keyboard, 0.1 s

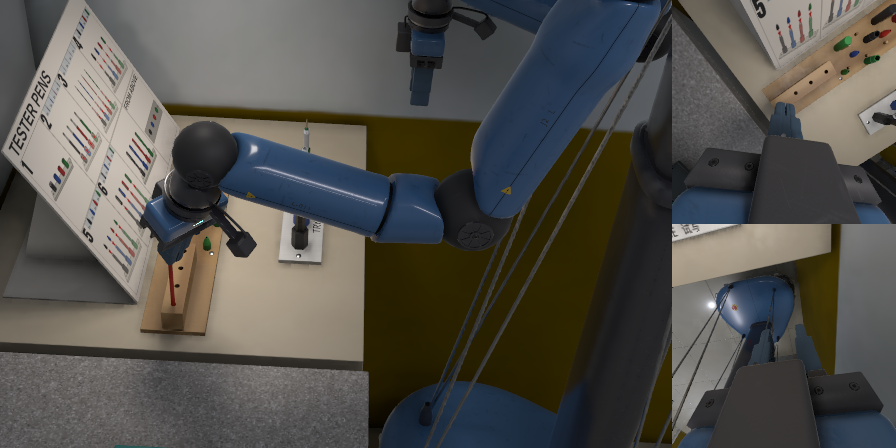R 176 937 1402, -1 100 0, 3 0 100, 30. L -173 940 1012, -26 93 27, 73 0 69, 0. Base. Camera 1943, 3 66 75, 100 -5 0

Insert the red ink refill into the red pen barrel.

L> d2 r10 w2 x1
